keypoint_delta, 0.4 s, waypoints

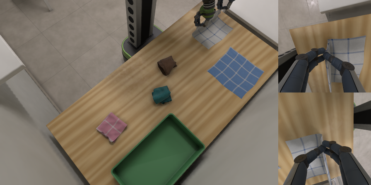R 382 869 769, -9 99 12, -58 -15 80, 0, tips 0 -5 144, 12 2 146, -12 3 147. L 549 870 910, -6 99 12, 48 14 -87, 0, tips 0 5 145, 12 -7 147, -12 -6 147. Base. Camera 1750, 1 94 33, 100 -1 0

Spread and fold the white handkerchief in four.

R515497483493500508494498508t500523486i500480489m500479489 L516497481495499505491496513t500475485i500521489m500521488 B500500500
